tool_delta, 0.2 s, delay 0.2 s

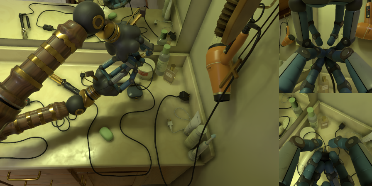R 62 538 550, 57 74 35, -4 45 -89, 29, tips 0 -24 179, 23 0 179, 1 25 179, -25 -1 179. L 31 571 531, 76 -47 46, 9 -62 -78, 3, tips 0 11 178, 12 0 176, 0 -12 178, -11 0 176. Base. Camera 852, 8 82 56, 100 -10 0

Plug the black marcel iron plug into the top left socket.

R500501500500500500497t500490500i510500500m485495490r504519490 L500500500500500500497t500480487i476500483m500527481r523500484 B500500500
